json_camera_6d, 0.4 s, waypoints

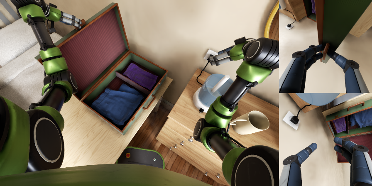R 349 -167 603, -30 -7 95, -80 56 -21, 42, tips 0 -30 145, 12 29 146, -12 29 146. L -332 -367 713, 66 3 75, -73 -23 65, 8, tips 0 12 146, 12 -12 147, -12 -13 147. Base. Head 8 62. Camera 938, 0 -47 -88
{"right": {"position": [0.349, -0.167, 0.603], "rotation": [0.515, 0.827, 0.225, -0.803, 0.557, -0.212], "gripper": 0.042, "thumb": [0.000, -0.030, 0.145], "index": [0.012, 0.029, 0.146], "middle": [-0.012, 0.029, 0.146]}, "left": {"position": [-0.332, -0.367, 0.713], "rotation": [-0.188, 0.974, 0.129, -0.728, -0.226, 0.647], "gripper": 0.008, "thumb": [0.000, 0.012, 0.146], "index": [0.012, -0.012, 0.147], "middle": [-0.012, -0.013, 0.147]}, "base": [0.000, 0.000, 0.000], "head": [0.141, 1.083]}

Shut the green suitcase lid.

{"right": {"position": [0.349, -0.167, 0.603], "rotation": [0.515, 0.827, 0.225, -0.803, 0.557, -0.213], "gripper": 0.043, "thumb": [0.000, -0.030, 0.146], "index": [0.012, 0.029, 0.147], "middle": [-0.012, 0.029, 0.147]}, "left": {"position": [-0.332, -0.367, 0.713], "rotation": [-0.187, 0.974, 0.129, -0.728, -0.226, 0.648], "gripper": 0.001, "thumb": [0.000, 0.007, 0.143], "index": [0.012, -0.003, 0.145], "middle": [-0.012, -0.009, 0.145]}, "base": [0.000, 0.000, 0.000], "head": [0.141, 1.083]}
